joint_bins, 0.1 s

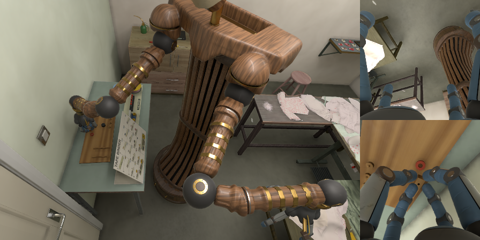R joints -14 72 123 91 -68 -59 -32, 550 -522 100, 0 0 -100, 56 -83 0, 21, tips 0 -21 179, 20 0 178, 0 20 178, -20 0 179. L joints 15 83 87 126 -86 -97 20, 218 691 473, 0 0 -100, 94 -34 0, 195, tips 0 110 179, 110 0 179, 0 -110 179, -110 0 179. Torso joints 629. Base. Camera 734 451 1339, -48 -38 -79, -71 70 10

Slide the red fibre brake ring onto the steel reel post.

128 128 128 128 128 128 128 29 128 128 128 128 128 128 128 128 128 128 128 128 128 128 128 128 128 128 128 255 128 128 128 128 128 128 128 128 128 128 128 128 128 128 128 128
